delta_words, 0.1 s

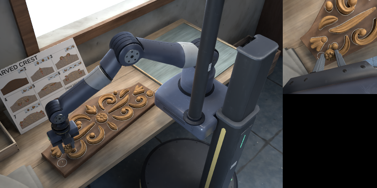R -300 1058 754, 1 100 1, 83 -1 56, 35. Base. Camera 1136, 0 70 71, 100 0 0

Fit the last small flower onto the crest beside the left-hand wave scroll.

R left 18 down 9 near 33 tipnear 1 ccw 1 close 35
